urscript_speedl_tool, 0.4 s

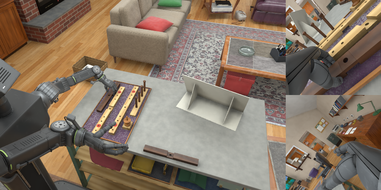R -86 628 476, 89 1 46, 46 15 -88, 81, tips 13 -10 103, 18 89 104, 3 90 105, -11 90 102, -24 88 86. L -246 1141 1258, 12 99 -4, -93 12 35, 31, tips 13 -18 104, 17 -61 105, 3 -62 105, -11 -62 102, -23 -59 92. Base. Camera 1165, -1 68 73, 100 1 0

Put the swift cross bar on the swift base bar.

speedl(in_tool([0.000, 0.000, 0.000, 0.00, 0.00, 0.00]), a=5) # right
rq_move(0) # right
set_thumb([0.000, 0.000, 0.000]) # right
set_index([0.000, 0.000, 0.000]) # right
set_middle([0.000, 0.000, 0.000]) # right
set_ring([0.000, 0.000, 0.000]) # right
set_little([0.000, 0.000, 0.000]) # right
speedl(in_tool([-0.002, -0.001, -0.022, -0.02, 0.11, -0.01]), a=5) # left
rq_move(204) # left
set_thumb([0.000, 0.000, 0.000]) # left
set_index([0.000, 0.000, 0.000]) # left
set_middle([0.000, 0.000, 0.000]) # left
set_ring([0.000, 0.000, 0.000]) # left
set_little([0.000, 0.000, 0.000]) # left
set_base([0.000, 0.000, 0.000])
